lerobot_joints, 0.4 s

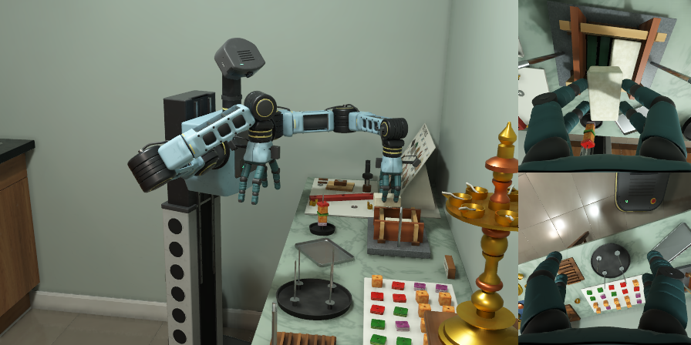R joints 133 84 -98 125 -64 116 137, 320 -328 294, 0 0 -100, 0 100 0, 112, tips 19 -66 131, 19 66 131, -19 66 131, -19 -66 131. L joints 92 42 -85 89 -88 96 -21, 522 196 154, -1 0 -100, 38 -93 0, 42, tips 19 29 131, 19 -29 131, -19 -29 130, -19 29 131. Torso joints 647. Base. Camera 969 -1607 776, -43 85 -29, 89 45 0
{"right_j1.pos": 133.4, "right_j2.pos": 83.9, "right_j3.pos": -97.6, "right_j4.pos": 124.9, "right_j5.pos": -64.1, "right_j6.pos": 115.7, "right_j7.pos": 136.8, "right_grip.pos": 100, "right_thumb_x.pos": 18.6, "right_thumb_y.pos": -65.9, "right_thumb_z.pos": 131.1, "right_index_x.pos": 18.6, "right_index_y.pos": 65.7, "right_index_z.pos": 131.2, "right_middle_x.pos": -18.6, "right_middle_y.pos": 65.7, "right_middle_z.pos": 131.2, "right_ring_x.pos": -18.6, "right_ring_y.pos": -65.7, "right_ring_z.pos": 131.2, "left_j1.pos": 91.8, "left_j2.pos": 42.0, "left_j3.pos": -85.5, "left_j4.pos": 88.6, "left_j5.pos": -88.5, "left_j6.pos": 95.7, "left_j7.pos": -21.0, "left_grip.pos": 38, "left_thumb_x.pos": 18.6, "left_thumb_y.pos": 29.3, "left_thumb_z.pos": 130.5, "left_index_x.pos": 18.6, "left_index_y.pos": -29.2, "left_index_z.pos": 130.6, "left_middle_x.pos": -18.6, "left_middle_y.pos": -29.4, "left_middle_z.pos": 130.4, "left_ring_x.pos": -18.6, "left_ring_y.pos": 29.2, "left_ring_z.pos": 130.6, "t1.pos": 647.3, "forward.pos": 0.0, "left.pos": 0.0, "turn_left.pos": 0.0}

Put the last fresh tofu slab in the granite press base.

{"right_j1.pos": 133.5, "right_j2.pos": 84.0, "right_j3.pos": -97.6, "right_j4.pos": 125.0, "right_j5.pos": -64.1, "right_j6.pos": 115.7, "right_j7.pos": 136.8, "right_grip.pos": 100, "right_thumb_x.pos": 18.6, "right_thumb_y.pos": -65.8, "right_thumb_z.pos": 131.2, "right_index_x.pos": 18.6, "right_index_y.pos": 65.7, "right_index_z.pos": 131.2, "right_middle_x.pos": -18.6, "right_middle_y.pos": 65.7, "right_middle_z.pos": 131.2, "right_ring_x.pos": -18.6, "right_ring_y.pos": -65.7, "right_ring_z.pos": 131.2, "left_j1.pos": 90.6, "left_j2.pos": 41.2, "left_j3.pos": -87.8, "left_j4.pos": 79.8, "left_j5.pos": -90.1, "left_j6.pos": 92.7, "left_j7.pos": -34.4, "left_grip.pos": 25, "left_thumb_x.pos": 18.6, "left_thumb_y.pos": 27.6, "left_thumb_z.pos": 129.9, "left_index_x.pos": 18.6, "left_index_y.pos": -24.9, "left_index_z.pos": 129.9, "left_middle_x.pos": -18.6, "left_middle_y.pos": -24.9, "left_middle_z.pos": 129.9, "left_ring_x.pos": -18.6, "left_ring_y.pos": 25.3, "left_ring_z.pos": 129.9, "t1.pos": 647.8, "forward.pos": 0.0, "left.pos": 0.0, "turn_left.pos": 0.0}
